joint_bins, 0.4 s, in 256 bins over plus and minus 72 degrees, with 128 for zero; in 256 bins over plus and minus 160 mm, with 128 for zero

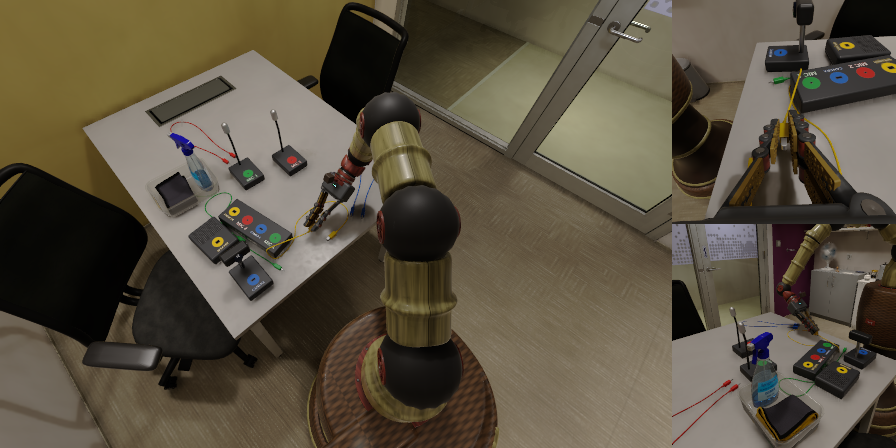R joints 27 47 35 67 39 75 25, 554 -75 63, -19 77 -61, 97 23 -2, 13. Torso joints 244. Base. Head -31 58. Camera 39 153 971, 45 -28 -85, -52 -85 0

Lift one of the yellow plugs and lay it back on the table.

132 136 127 123 133 131 127 0 128 128 128 128 128 128
